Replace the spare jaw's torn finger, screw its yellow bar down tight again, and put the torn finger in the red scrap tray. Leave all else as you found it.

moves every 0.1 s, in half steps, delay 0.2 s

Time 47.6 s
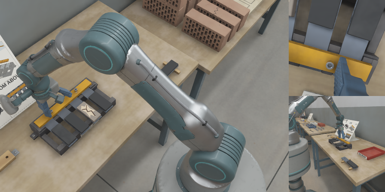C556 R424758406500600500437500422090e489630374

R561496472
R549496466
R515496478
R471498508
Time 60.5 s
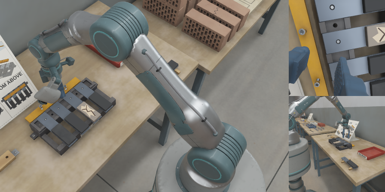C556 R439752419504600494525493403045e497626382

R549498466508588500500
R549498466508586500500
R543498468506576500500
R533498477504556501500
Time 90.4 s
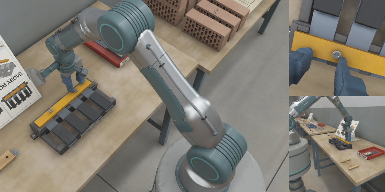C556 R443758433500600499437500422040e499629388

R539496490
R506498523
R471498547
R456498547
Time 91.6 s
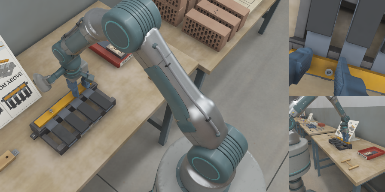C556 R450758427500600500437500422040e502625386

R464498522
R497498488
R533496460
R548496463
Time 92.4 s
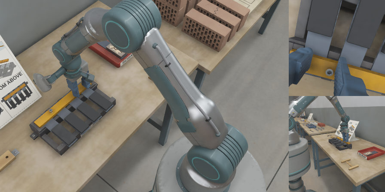C556 R451758427500600500437500422040e502625386

R480500534
hold
hold
hold
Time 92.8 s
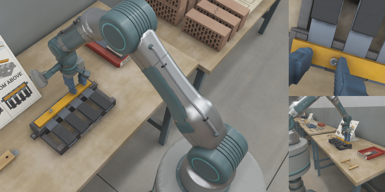C556 R446758431501600499437499422040e500628388

R495496505
R489496497
R510498477
R537498461
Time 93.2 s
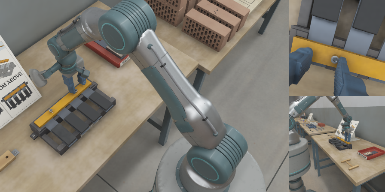C556 R445758432500600499437499422040e499628388

R542496479
R523496508
R487498537
R461500549
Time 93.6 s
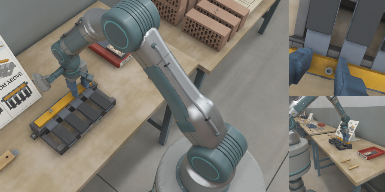C556 R450758427500600500437500422040e502624386

R456500538
R473498509
R512498474
R544496455
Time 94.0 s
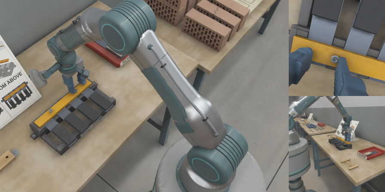C556 R445758432500600500437500422040e499629388

R549494473
R526496506
R486500535
R459500550
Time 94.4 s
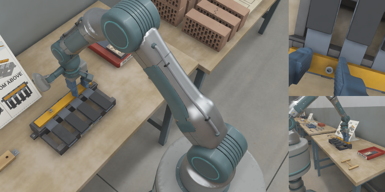C556 R450758427500600500437500422040e502624386

R456500538
R471498510
R512498474
R544498455
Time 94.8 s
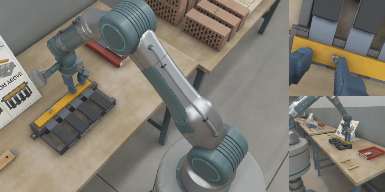C556 R445758432501600499437500422040e499629388

R547494473
R526496506
R486500535
R459500550
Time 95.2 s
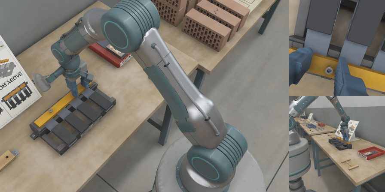C556 R450758427500600500437500422040e502624386

R456500538
R473500509
R512498474
R544496455
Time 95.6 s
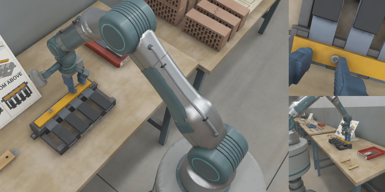C556 R445758432501600500437500422040e499629388

R547494473
R526496506
R486500535
R459500550
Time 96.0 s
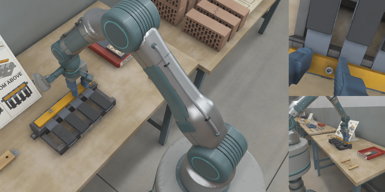C556 R451758428500600500437500422040e502624386

R456500536
R470498510
R486500495
hold
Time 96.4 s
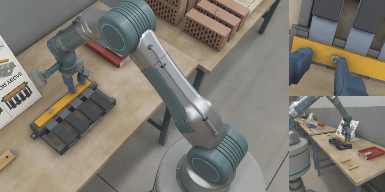C556 R444758432500600500437500422040e499629388

hold
R501496498
hold
hold
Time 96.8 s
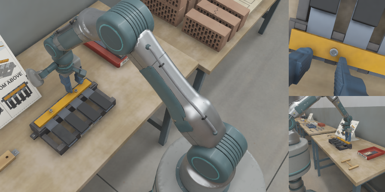C556 R443758432500600500437500422040e498629388

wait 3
R498478492
R495462483
R482464453
R470484423
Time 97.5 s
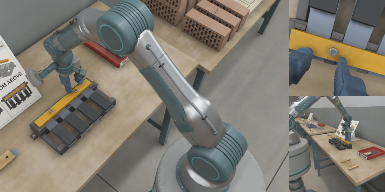C556 R442756431500600500437500422040e499627386

R456496396
R454498386
R459502399
R470506425
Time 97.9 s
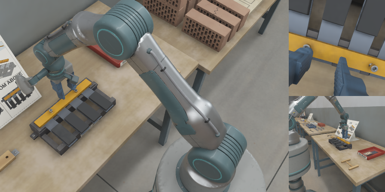C556 R436753418500600500437500422040e497625379

R485520458
R496530486
R508524508
R512508522
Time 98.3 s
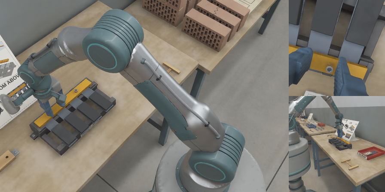C556 R429756401500600500437501422040e491626371

R489496536
R465496548
R458496536
R479496506
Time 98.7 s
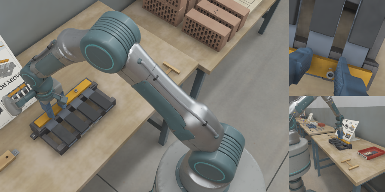C556 R429758403500600499437500422040e490628373

R517496471
R544494455
R547496473
R527498507
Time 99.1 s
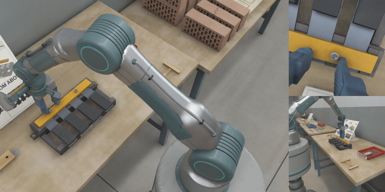C556 R425758406500600500437500422040e489630374

R489500538
R460498552
R458498538
R479498506
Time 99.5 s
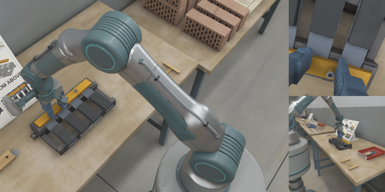C556 R429758403500600500438500422040e491627373

R517498471
R544496455
R547496475
R527496507
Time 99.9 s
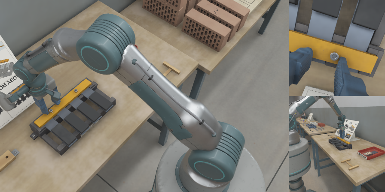C556 R425758406500600500437500422040e489630374

R487498537
R459498550
R456500538
R479498506
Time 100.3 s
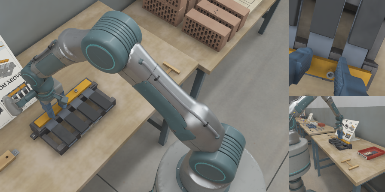C556 R429758403500600499438500422040e491627373

R517498471
R544494455
R547496475
R527496507
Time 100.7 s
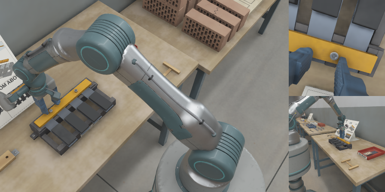C556 R426758404500600500437500422040e490628372

R489500538
R460500552
R456500538
R479498506
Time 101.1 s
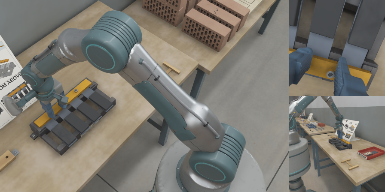C556 R429758403500600499438499422040e491627373

R517498471
R544494455
R547496475
R527496507
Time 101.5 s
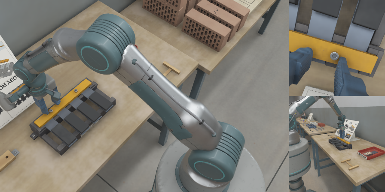C556 R425758406500600500437500422040e489630374

R487500537
R459500550
R456500538
R479498506
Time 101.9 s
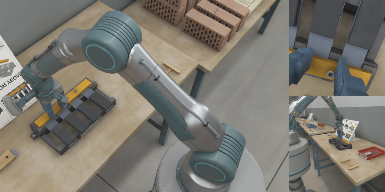C556 R428758404500600500438500422040e489630374

R517496471
R544494455
R547496475
R527498507
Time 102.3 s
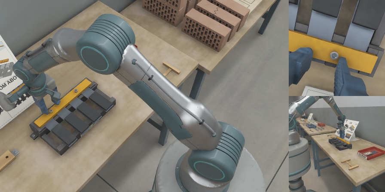C556 R425758406500600500437500422040e489630374

R487500537
R460500552
R458500538
R479498506
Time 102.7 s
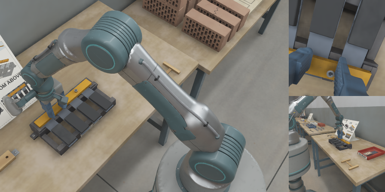C556 R428758404500600499438500422040e489630374

R517498471
R544494455
R545496474
R524496504
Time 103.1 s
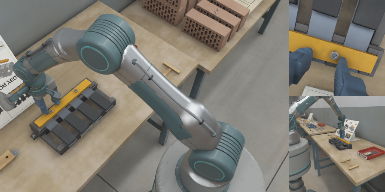C556 R425758406500600499437500422040e489630374

R486500535
R458500546
R457500534
R479498506
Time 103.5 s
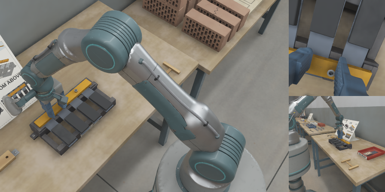C556 R428758404500600499437500422040e489630374

R517498471
R544496455
R545496474
R526496504
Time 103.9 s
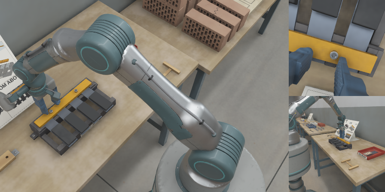C556 R426758404500600500437500422040e490628372

R494498531
R471498541
R473498540
hold
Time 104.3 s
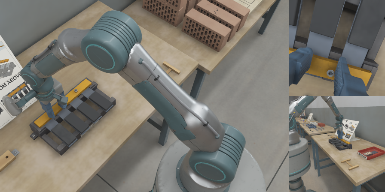C556 R428758404500600500437500422040e490629374

hold
hold
R497498503
R492498494
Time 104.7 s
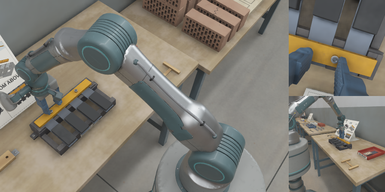C556 R425758406500600499437499422040e489630375

R510498477
R536498464
R542496479
R525496508
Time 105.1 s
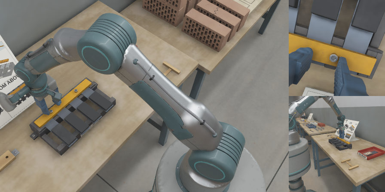C556 R425758405500600500437500422040e489630374

R489498536
R461500549
R454498539
R473500509
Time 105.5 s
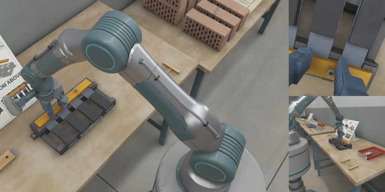C556 R428758404500600499438500422040e489630374

R512498474
R544496455
R549492473
R527496507
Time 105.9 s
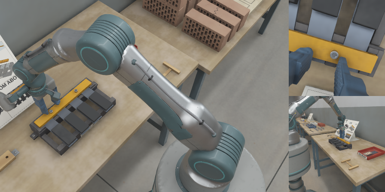C556 R424759406501600500437500422040e489630374

R489500538
R460500552
R454500539
R471500510
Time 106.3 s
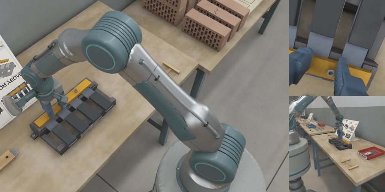C556 R430758403500600499437500422040e491627373

R512498474
R544496455
R547494475
R527496507
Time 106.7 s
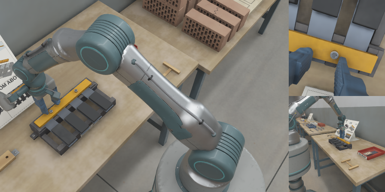C556 R426758404501600499437500422040e490628373

R489500536
R461500549
R458500536
R473498507
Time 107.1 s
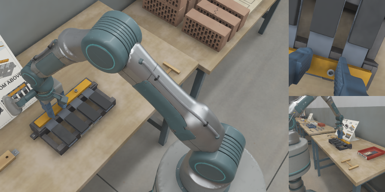C556 R428758404500600499437499422040e489629374

R512498474
R544496455
R547496475
R527496507
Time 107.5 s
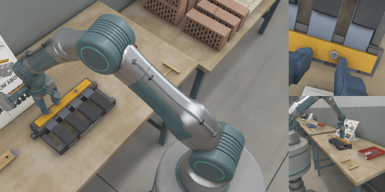C556 R426758404500600500437500422040e490628372

R489500538
R461500549
R456498538
R466500513
